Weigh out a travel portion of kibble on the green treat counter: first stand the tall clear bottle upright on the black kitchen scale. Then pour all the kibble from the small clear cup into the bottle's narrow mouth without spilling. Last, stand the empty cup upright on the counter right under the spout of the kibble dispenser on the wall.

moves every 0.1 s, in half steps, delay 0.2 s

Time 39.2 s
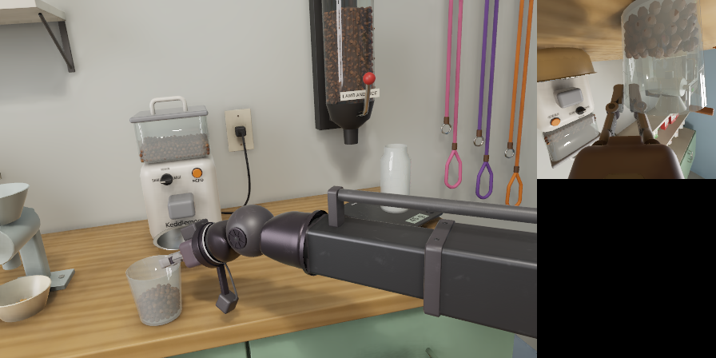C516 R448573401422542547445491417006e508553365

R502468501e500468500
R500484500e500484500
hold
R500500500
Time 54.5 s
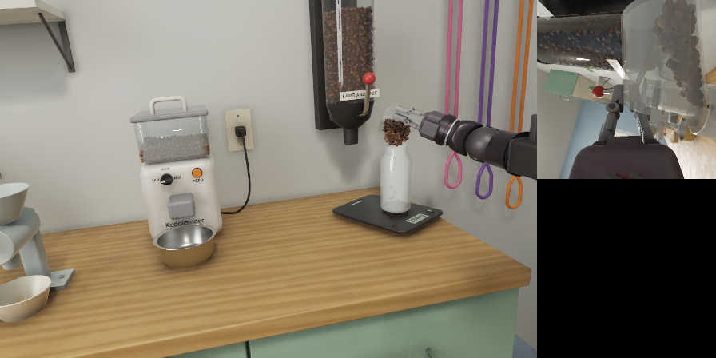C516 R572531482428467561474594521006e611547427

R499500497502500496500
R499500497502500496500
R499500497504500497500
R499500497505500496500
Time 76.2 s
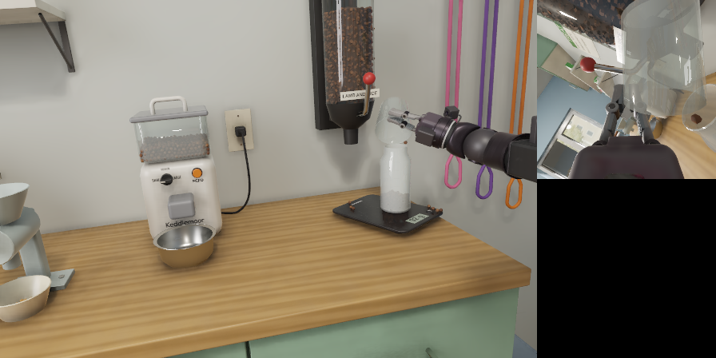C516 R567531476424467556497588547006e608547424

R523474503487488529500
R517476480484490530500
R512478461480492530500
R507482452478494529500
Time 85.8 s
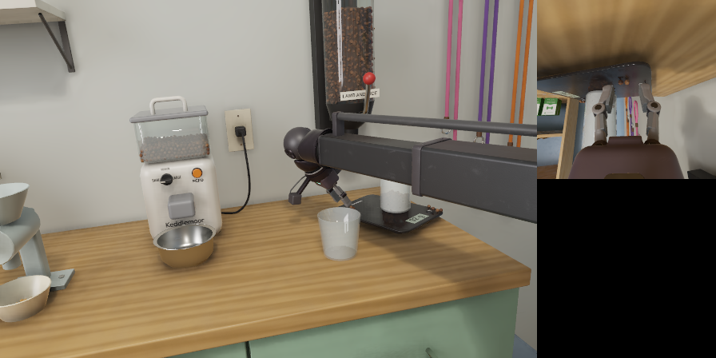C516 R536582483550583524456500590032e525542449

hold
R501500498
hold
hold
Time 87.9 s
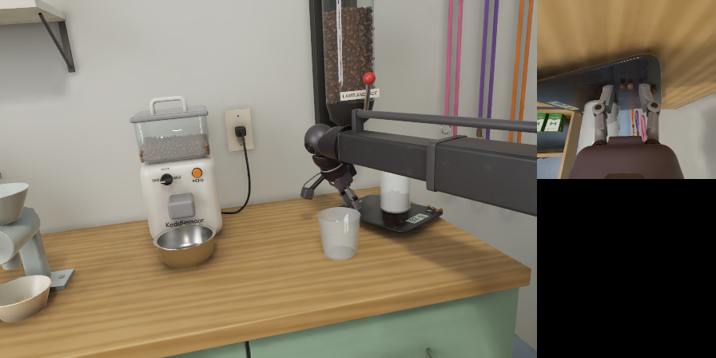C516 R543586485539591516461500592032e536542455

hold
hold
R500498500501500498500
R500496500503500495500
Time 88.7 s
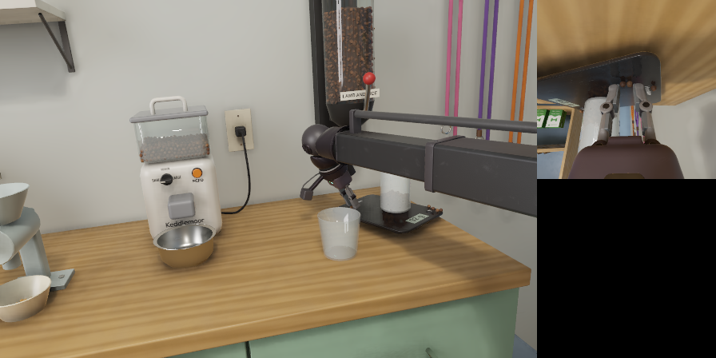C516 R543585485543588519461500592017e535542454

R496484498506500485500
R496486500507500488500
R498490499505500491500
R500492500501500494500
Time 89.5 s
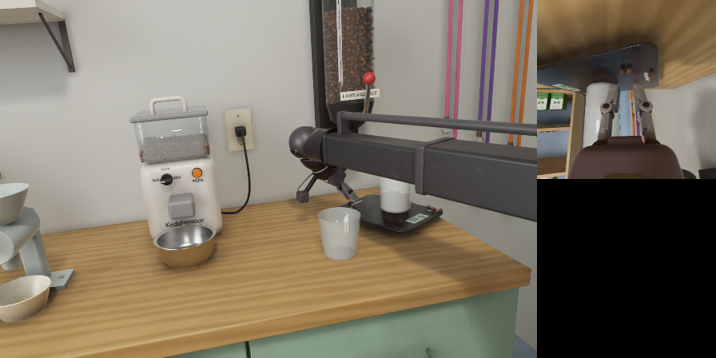C516 R542581484556579524461500592017e528542451

R500504500500498504500
R500506500497498505500
R500510500495498509500
R500512500494496511500
R503510499494496511500
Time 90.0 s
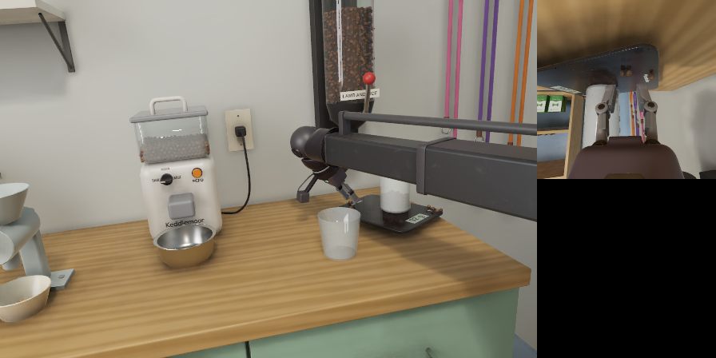C516 R542582484553581523460500592028e530542451

R502510501496496512500
R502510501496496512500
R504510502494498511500
R504510502494498511500
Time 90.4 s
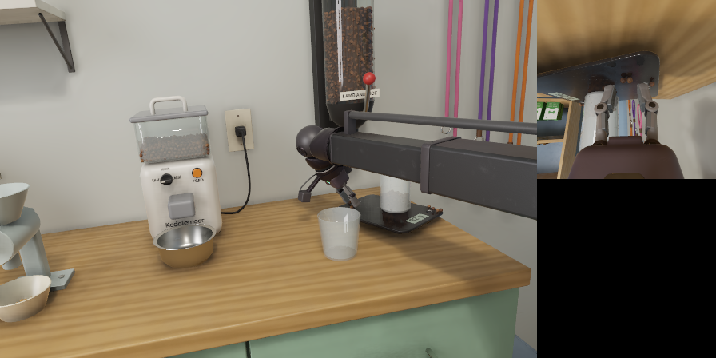C516 R542584484546586522457499590028e533542452

R505508503494498511500
R506506501495500509500
R505504503
R504502502498500504500
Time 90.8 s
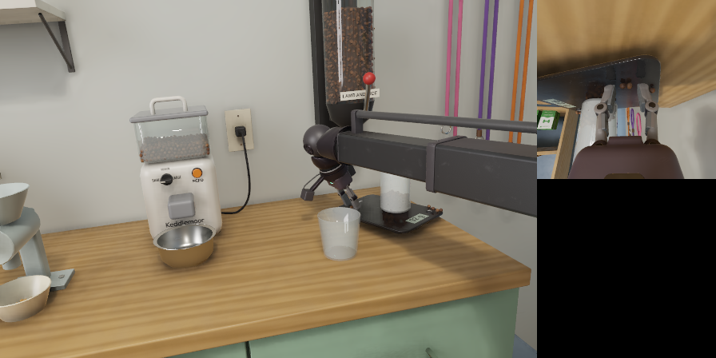C516 R542586485539590520456500590028e536542453

hold
hold
R500498500500500500487
hold
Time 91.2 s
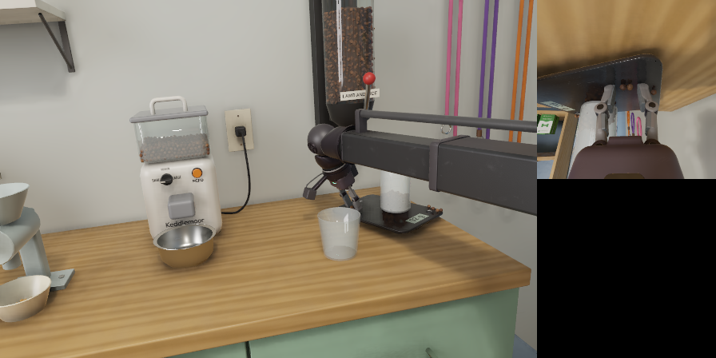C516 R543586485537591518456500590028e538542454

R500500500
hold
hold
R500498500502500496500
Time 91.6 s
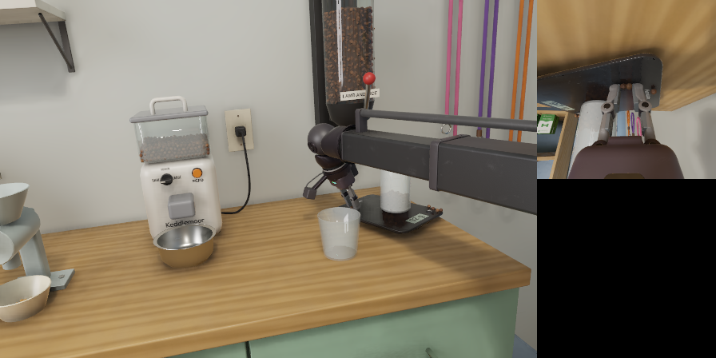C516 R543586485537591518456500590015e538542454

R500496500503500495500
R498494499505500491500
R498490499507500488500
R498486499508500484500
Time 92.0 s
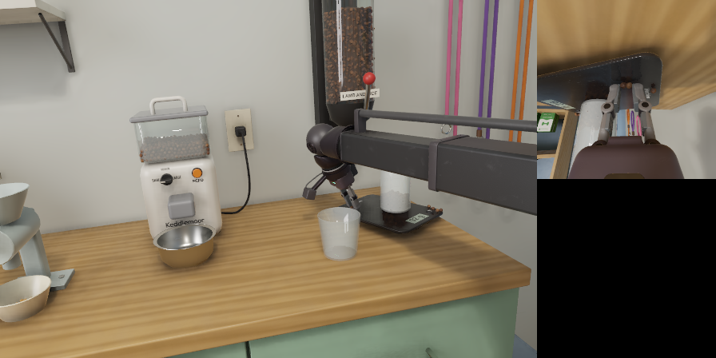C516 R543586485538590519456500590015e537542453

R496482498508500484500
R496484498507500486500
R496486498507500488500
R498490499506500489500
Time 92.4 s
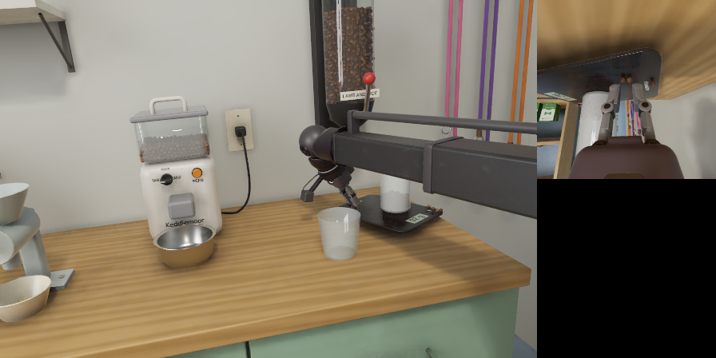C516 R543583485547585524456500590015e533542451

R498494499
hold
hold
R502500501500500500511
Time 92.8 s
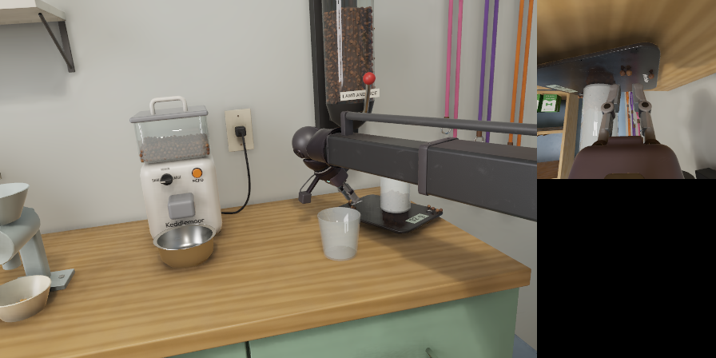C516 R542581484553580527456499590015e530542450

R502502501498500504500
R504506502496502507500
R504510502495502509500
R504512502494500511500
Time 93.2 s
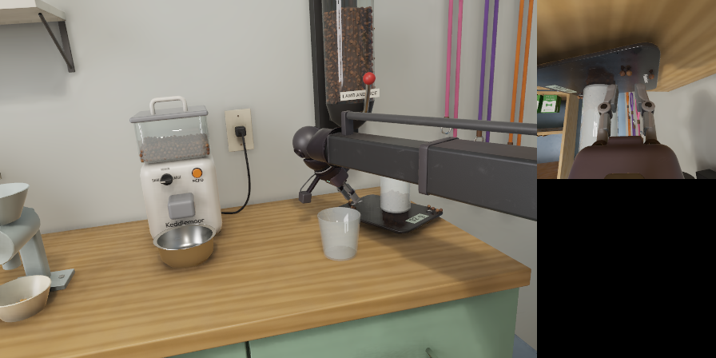C516 R542582484552582525456499590026e531542450

R504512502494500511500
R504512502494500511500
R502512501494500511500
R502510501494500511500
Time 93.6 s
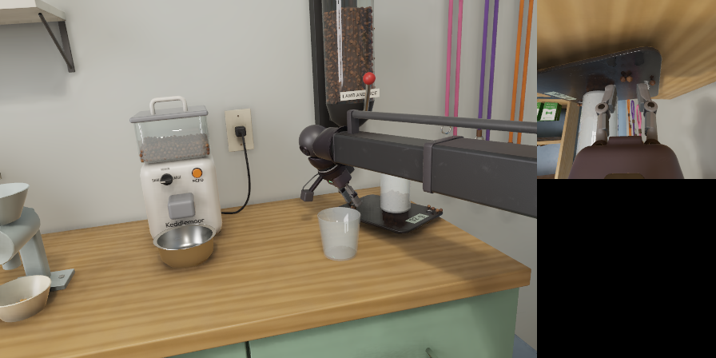C516 R543584485546586522457500590026e533542452

R504508502494500511500
R504508502495500509500
R502506501496500507500
R502504501497500505500
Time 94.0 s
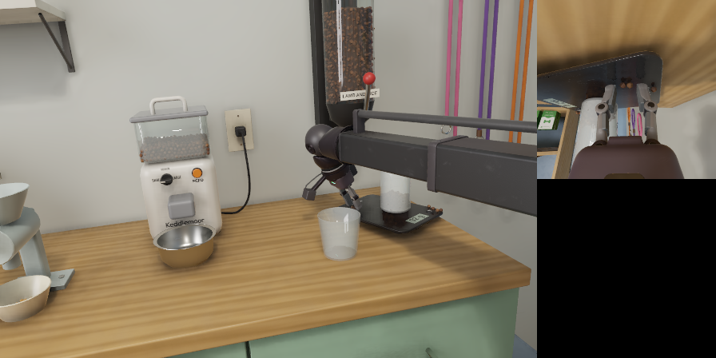C516 R544586485539590519457500590026e537542453

R502502501498500504500
hold
hold
R498500499501498498500
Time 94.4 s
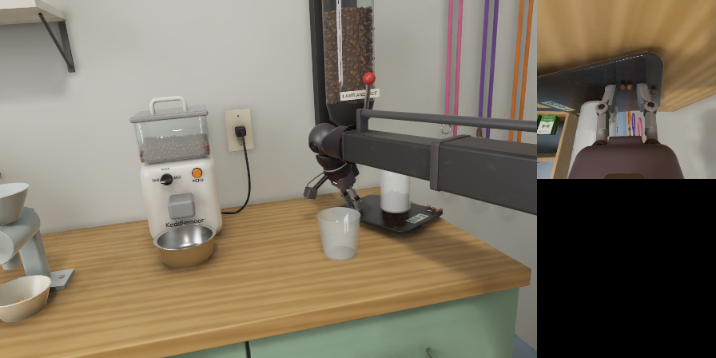C516 R544587485536592517457500590026e539542454

R496498498
hold
hold
R500500500501500498489
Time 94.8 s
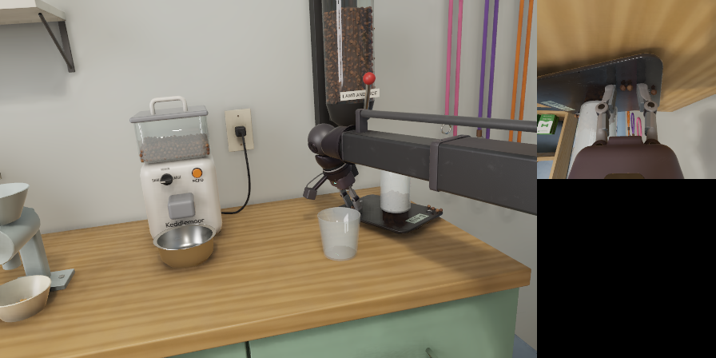C516 R543586485536591518456500590026e538542454

R500500500
R500500500500500500500
hold
hold
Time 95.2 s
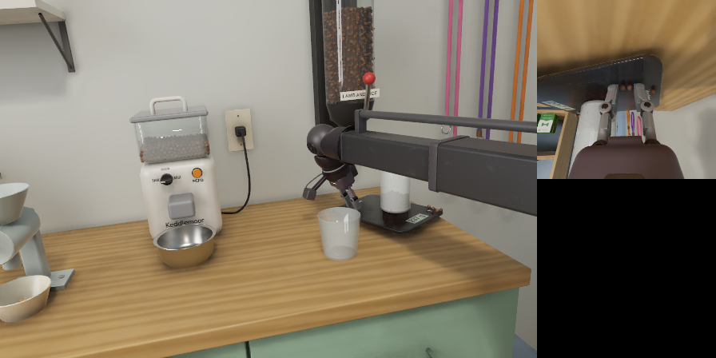C516 R543586485537591518456500590016e538542454

hold
hold
hold
hold
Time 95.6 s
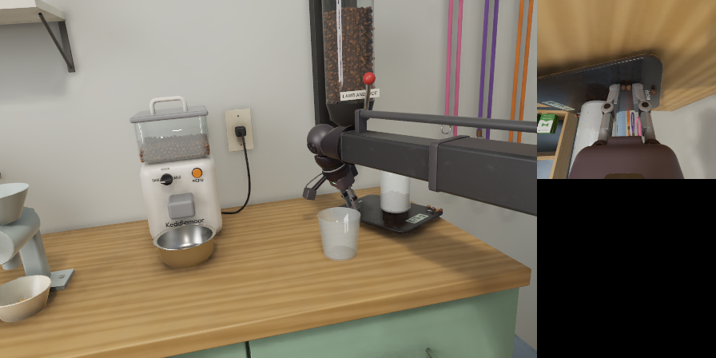C516 R543586485537591518456500590015e538542454

hold
hold
hold
hold
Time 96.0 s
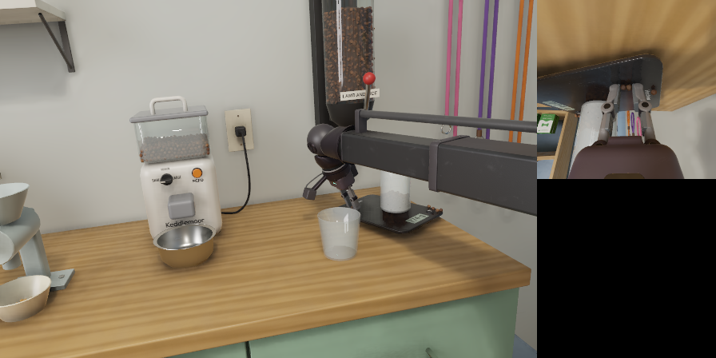C516 R543586485537591518456500590015e538542454

hold
hold
hold
hold
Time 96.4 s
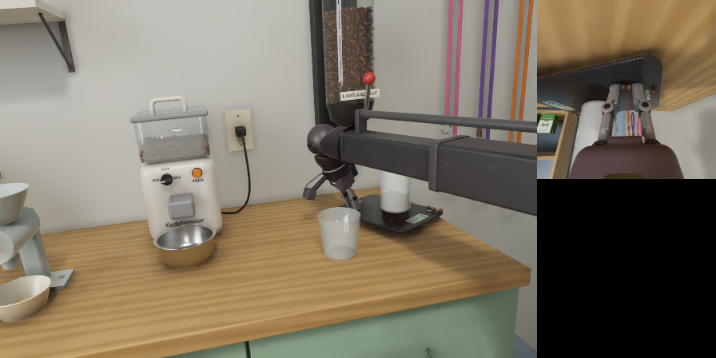C516 R543586485537591518456500590015e538542454

hold
hold
R500498500501500498500
hold
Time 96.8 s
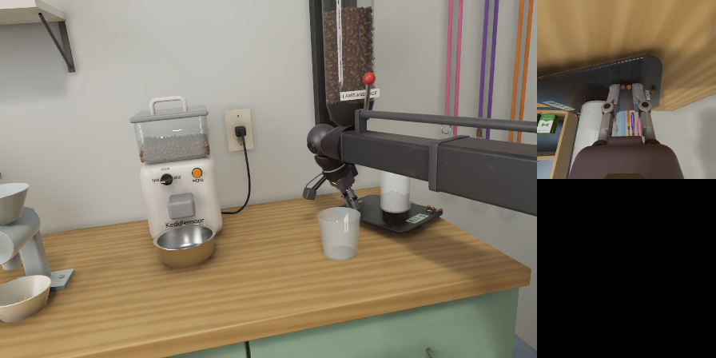C516 R543586485537591518456500590015e538542454

R500496500502500496500
R500494500502500496500
R500494500502500496500
R500496500502500496500
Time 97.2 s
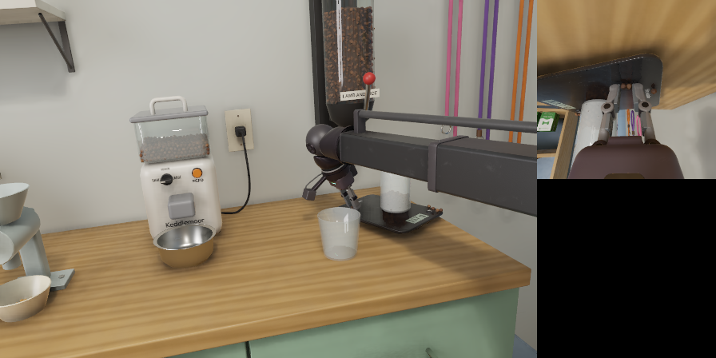C516 R543586485539590519456500590015e537542453

R500496500503500495500
R500496500503500495500
R500496500502500496500
R500496500502500496500
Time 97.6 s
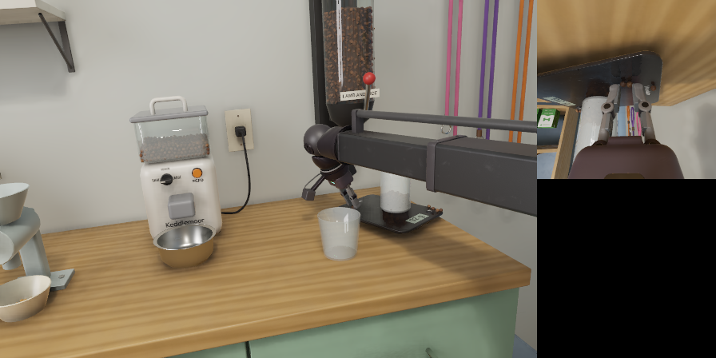C516 R543585485542589520456500590015e536542453

R498496499503500495500
hold
R500498500502500496500
R500498500
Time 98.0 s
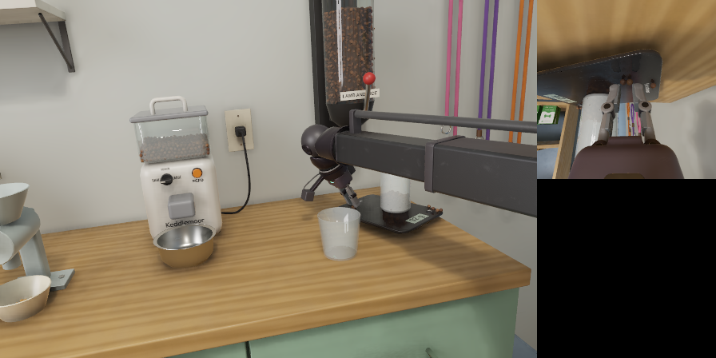C516 R543584485544587522456500590015e535542452

hold
hold
hold
R498498504501498498506
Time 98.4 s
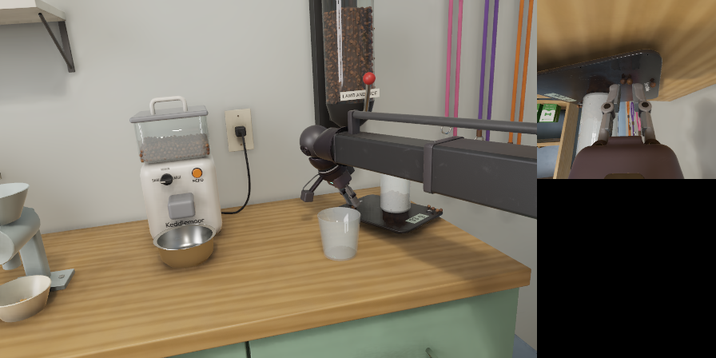C516 R543584484546586522456500590015e534542452

R498496508501496498500
R496496512502492496500
R497494519503490495500
R496496525502490496500
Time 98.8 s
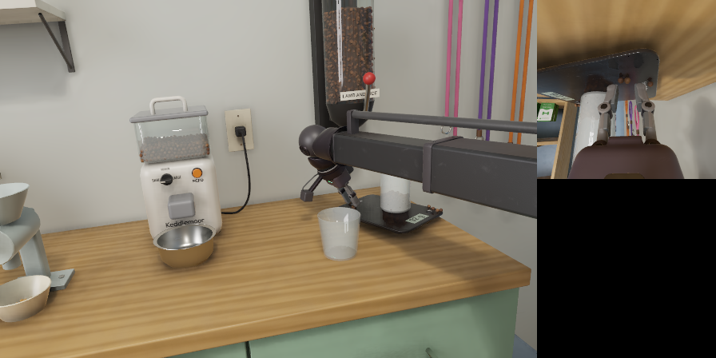C516 R543584486546586524454500589021e533542452

R496498529501492498500
R498500530499496502500
R499504527497498505500
R502508522494500508500
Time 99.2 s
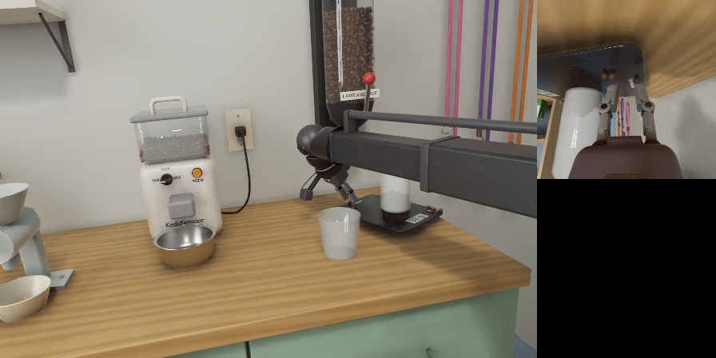C516 R542583491546584528448500586021e532542455

R504510514493502510500
R505510507494502511500
R505508503495500509500
R503504499496500507500
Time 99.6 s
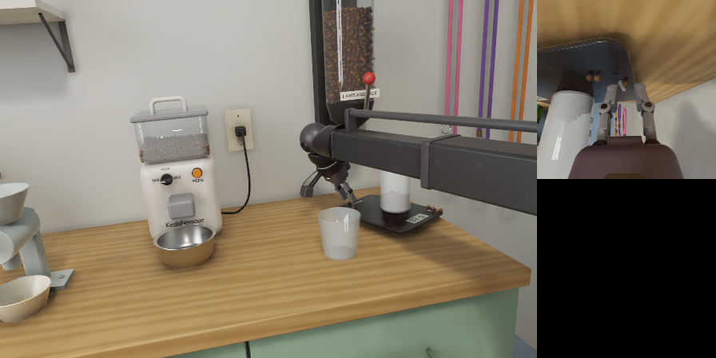C516 R542585495541588524449501586021e534542461

R501502498
R501502498499500502500
hold
R500500500500500500487
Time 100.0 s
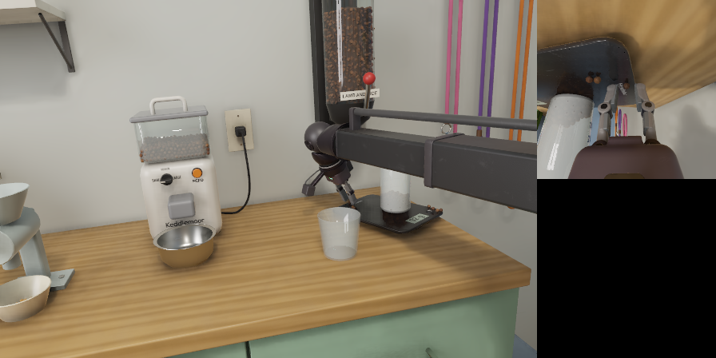C516 R543586495537590522449500586021e537542462

hold
hold
hold
hold
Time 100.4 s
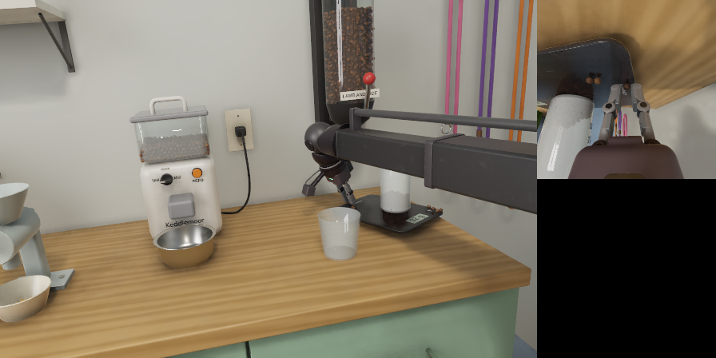C516 R543586495537590522449500586007e537542462

R500498500501500498500
R500494500503500495500
R498492499505500491500
R496490498506500489500
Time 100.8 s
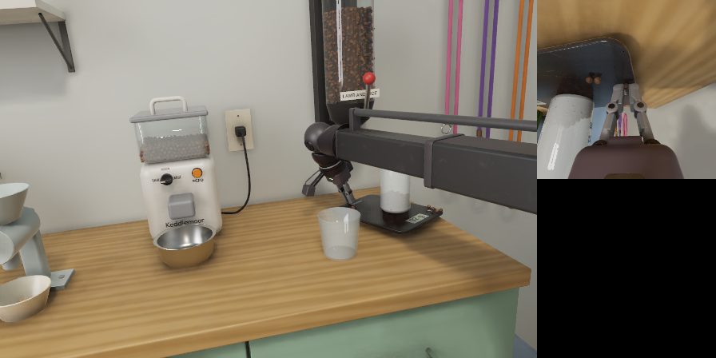C516 R543586495538590523449500586006e537542462

R496488498508500489500
R496488498507500490500
R498490499505500491500
R498490499504500493500
